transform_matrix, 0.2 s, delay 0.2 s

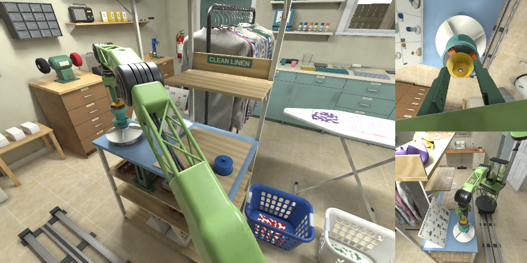R 1050 320 269, 0 0 -100, -95 31 0, 45. Base. Head -17 33. Camera 26 169 667, 80 -25 -55, -29 -96 0
matrix: -0.308 -0.951 -0.004 1.050 -0.951 0.309 -0.005 0.320 0.005 0.002 -1.000 0.269; gripper: 0.045
base: 0.000 0.000 0.000
head: -0.298 0.577

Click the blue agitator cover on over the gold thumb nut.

matrix: -0.141 -0.990 -0.003 0.986 -0.990 0.141 -0.005 0.257 0.006 0.002 -1.000 0.278; gripper: 0.053
